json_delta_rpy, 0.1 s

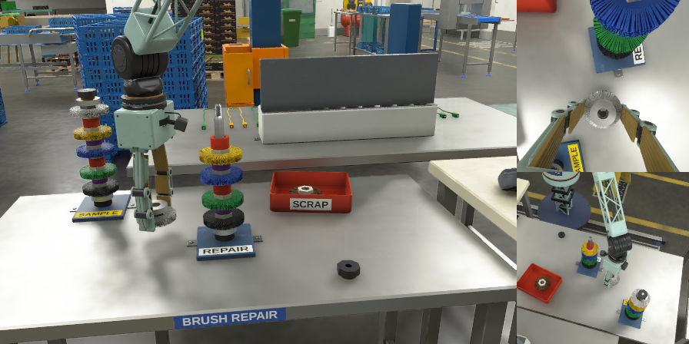R 837 590 56, 0 0 -100, -94 33 0, 83. Camera -149 468 505, 93 -10 -35, -12 -99 -2

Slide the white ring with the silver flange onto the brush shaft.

{"arm": {"position": {"x": 0.4, "y": -2.3, "z": 13.7}, "rotation": {"roll": 0.1, "pitch": -0.2, "yaw": 3.4}, "grip": 0.42}}
